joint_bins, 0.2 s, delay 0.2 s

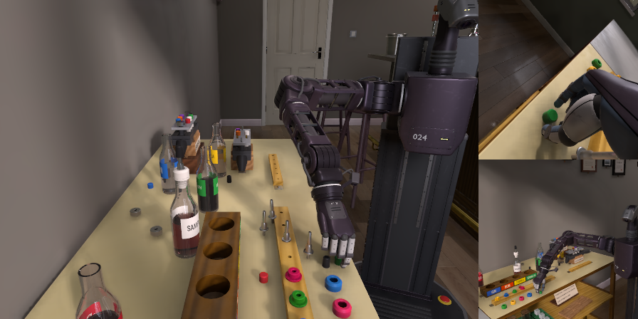R joints 102 47 -123 87 95 -30 9, 587 -196 817, 0 0 -100, 86 51 0, 17, tips 12 19 104, 13 61 105, 5 36 62, -8 34 55, -18 33 50. Torso joints 550. Base. Camera 1188 -165 1245, -86 -36 -35, -38 93 -1

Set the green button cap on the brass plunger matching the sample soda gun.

128 128 128 128 128 128 128 24 128 130 128 128 126 128 128 128 128 128 128 128 128 128 128 128 128 128 128
